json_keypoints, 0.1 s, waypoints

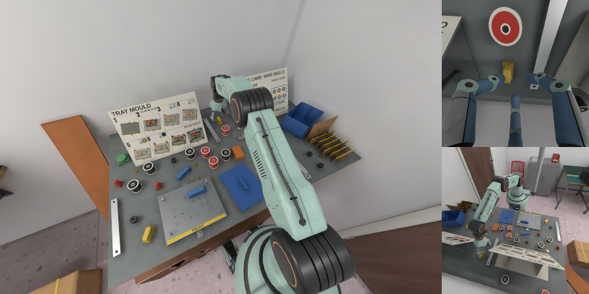R 711 -110 909, 23 -5 -97, 46 89 7, 41, tips 0 -29 146, 25 14 147, -25 15 147. Base. Head -25 52. Camera 41 178 1521, 56 -26 -79, -42 -91 0
{"arm": {"points": [683.3, -104.0, 1025.9, 697.0, -136.8, 907.3, 725.1, -82.3, 911.4], "thumb": [0.0, -28.8, 146.2], "index": [24.7, 14.3, 146.5], "middle": [-24.8, 14.6, 146.7]}, "base": [0.0, 0.0, 0.000], "head": [-0.435, 0.907]}

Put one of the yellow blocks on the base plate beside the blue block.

{"arm": {"points": [712.3, -110.1, 1003.5, 748.4, -148.7, 891.5, 752.6, -87.6, 888.6], "thumb": [0.0, -28.1, 146.1], "index": [24.2, 14.3, 146.5], "middle": [-24.0, 14.4, 146.5]}, "base": [0.5, -0.5, -0.001], "head": [-0.436, 0.905]}
